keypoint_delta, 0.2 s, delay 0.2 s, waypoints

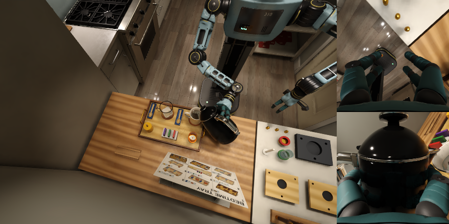R 183 835 303, -62 9 -78, -43 79 43, 112, tips 18 -65 130, 19 71 128, -19 75 125, -19 -72 127. L 583 894 391, -7 100 -4, -87 -8 -49, 47, tips 19 32 130, 19 -31 131, -19 -31 131, -19 31 131. Base. Camera 1035, -8 92 39, 100 9 0

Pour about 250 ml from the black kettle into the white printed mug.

R489479502495503505505496495t500526505i500450506m500448509r500548507 L501499502495500497503501501t500499500i500500500m500500500r500500500 B500500500
